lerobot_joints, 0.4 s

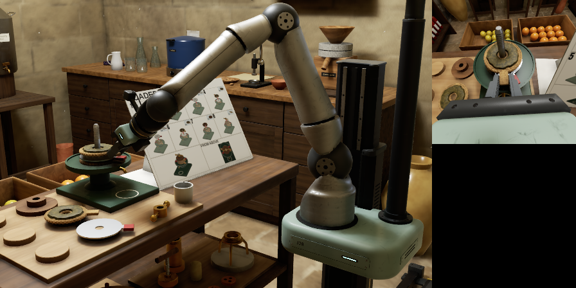R joints 75 17 37 114 99 -42 105, 367 -467 140, 4 -76 -65, -100 -5 0, 20. Torso joints 410. Base. Camera 1259 577 548, -76 -59 -28, -62 79 -1
{"j1.pos": 74.6, "j2.pos": 17.1, "j3.pos": 36.5, "j4.pos": 114.3, "j5.pos": 99.3, "j6.pos": -42.4, "j7.pos": 104.8, "grip.pos": 19, "t1.pos": 409.7, "forward.pos": 0.0, "left.pos": 0.0, "turn_left.pos": 0.0}

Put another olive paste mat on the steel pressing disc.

{"j1.pos": 66.5, "j2.pos": 24.3, "j3.pos": 35.2, "j4.pos": 104.5, "j5.pos": 104.4, "j6.pos": -60.4, "j7.pos": 110.8, "grip.pos": 0, "t1.pos": 409.8, "forward.pos": -0.1, "left.pos": 0.0, "turn_left.pos": 0.0}
